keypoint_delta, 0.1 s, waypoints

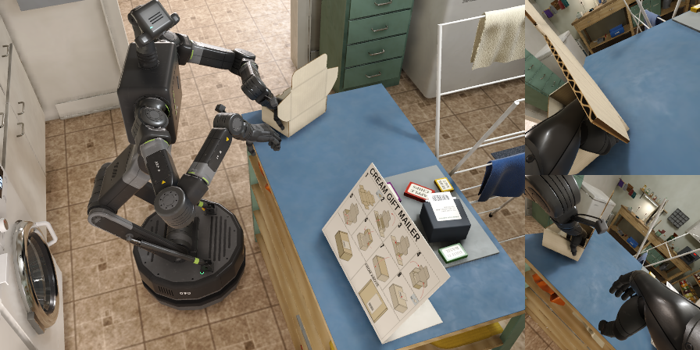R -50 1249 1291, 6 99 8, 86 -10 49, 53, tips 15 13 125, 21 81 125, 4 81 125, -12 81 121, -28 84 109. L 30 1366 1528, 6 98 -19, -85 -6 -53, 4, tips 16 -39 123, 21 -59 125, 4 -56 125, -13 -54 121, -28 -56 110. Base. Camera 1412, -3 73 68, 100 4 0

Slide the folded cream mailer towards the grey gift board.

R500500500496500497503499503t500500500i500500500m500500500r500500500l500500500 L509500480504501502496500497t502479491i499514495m501507497r500500500l500499500 B500500500
